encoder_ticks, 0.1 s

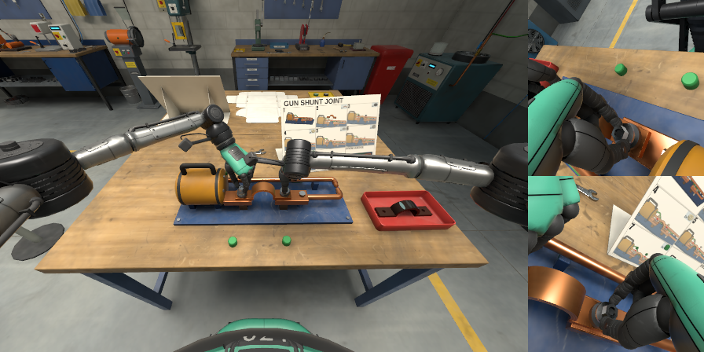R joints 83 37 -95 112 43 -82 89, 480 -67 103, -1 0 -100, 99 -15 -1, 7, tips 16 31 125, 16 62 126, 7 45 63, -10 43 55, -22 41 51. L joints 82 29 -88 70 119 -84 -91, 478 76 102, 0 1 -100, 61 79 1, 7, tips 15 -33 124, 15 -64 126, 7 -45 63, -10 -43 56, -22 -41 51. Torso joints 333. Base. Head 0 42. Camera 103 0 521, 71 0 -70, 0 -100 0
2997,2473,972,3328,2532,1119,3064,7,16,31,125,16,62,126,7,45,63,-10,43,55,-22,41,51,2981,2378,1050,2840,3402,1093,1017,7,15,-33,124,15,-64,126,7,-45,63,-10,-43,56,-22,-41,51,333,0,0,2048,2049,2526

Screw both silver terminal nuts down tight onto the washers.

3022,2569,949,3344,2609,1370,2733,11,16,28,125,16,65,126,7,45,64,-10,44,55,-22,41,51,2980,2504,1035,3018,3360,1322,1330,10,15,-30,124,15,-66,125,7,-45,63,-10,-43,55,-21,-41,51,332,0,0,2048,2049,2526
